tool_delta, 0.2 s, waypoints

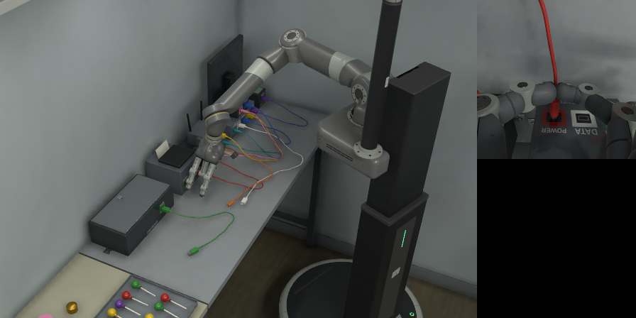R -99 1477 1891, -12 99 5, -44 -1 -90, 0, tips 0 -12 158, 30 104 172, 0 8 161, -30 103 172. Base. Camera 1523, 1 60 80, 100 -1 0

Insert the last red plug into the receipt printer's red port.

R498500499500498500500t500505497i500495503m500491495r500494503 B500500500
